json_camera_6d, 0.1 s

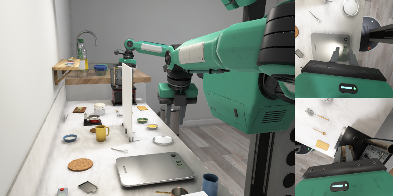R -141 -125 1542, -16 99 5, -76 -16 63, 11. L 84 71 775, -5 88 47, 99 -1 12, 30. Base. Camera 405, 1 -97 -23
{"right": {"position": [-0.141, -0.125, 1.542], "rotation": [-0.628, -0.068, -0.775, -0.761, -0.156, 0.630], "gripper": 0.011}, "left": {"position": [0.084, 0.071, 0.775], "rotation": [-0.105, -0.468, 0.878, 0.993, -0.007, 0.115], "gripper": 0.030}, "base": [0.000, 0.000, 0.000]}

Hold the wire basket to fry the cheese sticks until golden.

{"right": {"position": [-0.141, -0.124, 1.542], "rotation": [-0.628, -0.068, -0.775, -0.761, -0.155, 0.630], "gripper": 0.008}, "left": {"position": [0.085, 0.071, 0.775], "rotation": [-0.105, -0.468, 0.877, 0.993, -0.007, 0.115], "gripper": 0.030}, "base": [0.000, 0.000, 0.000]}
